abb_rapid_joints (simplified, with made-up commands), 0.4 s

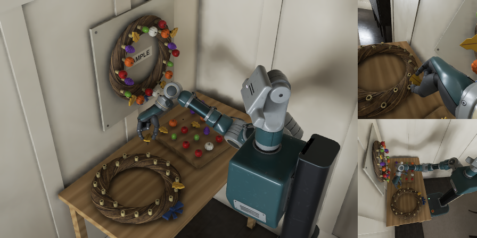R joints 40 27 -13 79 65 -85 -17, 612 -157 136, -18 30 -94, 80 60 4, 18, tips 15 23 124, 15 68 125, 6 44 65, -10 41 58, -22 41 53. Torso joints 654. Base. Camera -247 903 1317, 43 -65 -62, -83 -56 0
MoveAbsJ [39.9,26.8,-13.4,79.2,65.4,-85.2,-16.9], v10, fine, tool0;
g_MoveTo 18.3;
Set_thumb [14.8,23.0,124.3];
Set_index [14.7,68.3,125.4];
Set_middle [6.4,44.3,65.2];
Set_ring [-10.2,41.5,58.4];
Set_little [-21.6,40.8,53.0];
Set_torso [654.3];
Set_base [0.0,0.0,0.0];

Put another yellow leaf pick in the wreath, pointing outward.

MoveAbsJ [37.1,26.3,-13.5,78.4,64.8,-82.5,-19.0], v80, fine, tool0;
g_MoveTo 3.2;
Set_thumb [15.2,29.0,123.3];
Set_index [16.1,61.8,123.5];
Set_middle [6.4,44.4,65.5];
Set_ring [-10.0,41.4,58.5];
Set_little [-21.2,40.8,52.9];
Set_base [0.0,-0.1,0.0];
